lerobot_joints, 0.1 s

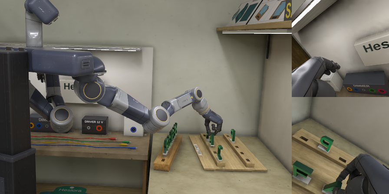R joints 44 66 -42 43 16 -67 55, 654 -553 980, 19 9 -98, 43 -90 0, 1, tips 15 35 124, 16 58 125, 6 44 71, -10 40 62, -21 40 56. L joints -77 62 46 133 -95 -81 10, 388 228 1182, 34 20 -92, -53 -77 -36, 96, tips 15 12 123, 21 -106 124, 4 -106 125, -13 -107 122, -28 -104 102. Torso joints 634. Base. Camera -951 -915 1462, 89 41 -19, 42 -91 3
{"right_j1.pos": 43.6, "right_j2.pos": 65.8, "right_j3.pos": -42.2, "right_j4.pos": 43.0, "right_j5.pos": 16.5, "right_j6.pos": -66.8, "right_j7.pos": 55.1, "right_grip.pos": 1, "right_thumb_x.pos": 15.1, "right_thumb_y.pos": 35.1, "right_thumb_z.pos": 124.0, "right_index_x.pos": 16.1, "right_index_y.pos": 58.2, "right_index_z.pos": 125.2, "right_middle_x.pos": 6.4, "right_middle_y.pos": 43.7, "right_middle_z.pos": 70.7, "right_ring_x.pos": -10.0, "right_ring_y.pos": 40.2, "right_ring_z.pos": 62.3, "right_little_x.pos": -21.1, "right_little_y.pos": 39.5, "right_little_z.pos": 56.0, "left_j1.pos": -76.7, "left_j2.pos": 61.9, "left_j3.pos": 46.5, "left_j4.pos": 132.5, "left_j5.pos": -95.3, "left_j6.pos": -81.3, "left_j7.pos": 10.4, "left_grip.pos": 100, "left_thumb_x.pos": 15.0, "left_thumb_y.pos": 12.0, "left_thumb_z.pos": 123.1, "left_index_x.pos": 21.1, "left_index_y.pos": -105.6, "left_index_z.pos": 124.2, "left_middle_x.pos": 4.0, "left_middle_y.pos": -106.2, "left_middle_z.pos": 125.3, "left_ring_x.pos": -12.6, "left_ring_y.pos": -106.9, "left_ring_z.pos": 121.5, "left_little_x.pos": -28.1, "left_little_y.pos": -104.4, "left_little_z.pos": 102.2, "t1.pos": 634.2, "forward.pos": 0.0, "left.pos": 0.0, "turn_left.pos": 0.0}

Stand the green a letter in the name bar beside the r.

{"right_j1.pos": 44.4, "right_j2.pos": 66.5, "right_j3.pos": -41.6, "right_j4.pos": 46.1, "right_j5.pos": 16.6, "right_j6.pos": -70.3, "right_j7.pos": 54.9, "right_grip.pos": 0, "right_thumb_x.pos": 15.5, "right_thumb_y.pos": 39.8, "right_thumb_z.pos": 122.5, "right_index_x.pos": 16.9, "right_index_y.pos": 53.0, "right_index_z.pos": 123.6, "right_middle_x.pos": 6.4, "right_middle_y.pos": 43.7, "right_middle_z.pos": 67.7, "right_ring_x.pos": -10.1, "right_ring_y.pos": 40.2, "right_ring_z.pos": 60.9, "right_little_x.pos": -20.9, "right_little_y.pos": 40.5, "right_little_z.pos": 54.5, "left_j1.pos": -76.8, "left_j2.pos": 61.9, "left_j3.pos": 46.5, "left_j4.pos": 132.6, "left_j5.pos": -95.3, "left_j6.pos": -81.3, "left_j7.pos": 10.4, "left_grip.pos": 100, "left_thumb_x.pos": 15.0, "left_thumb_y.pos": 11.9, "left_thumb_z.pos": 123.1, "left_index_x.pos": 21.1, "left_index_y.pos": -105.6, "left_index_z.pos": 124.2, "left_middle_x.pos": 3.9, "left_middle_y.pos": -106.2, "left_middle_z.pos": 125.3, "left_ring_x.pos": -12.6, "left_ring_y.pos": -106.9, "left_ring_z.pos": 121.5, "left_little_x.pos": -28.1, "left_little_y.pos": -104.4, "left_little_z.pos": 102.2, "t1.pos": 634.2, "forward.pos": -0.1, "left.pos": 0.0, "turn_left.pos": 0.0}
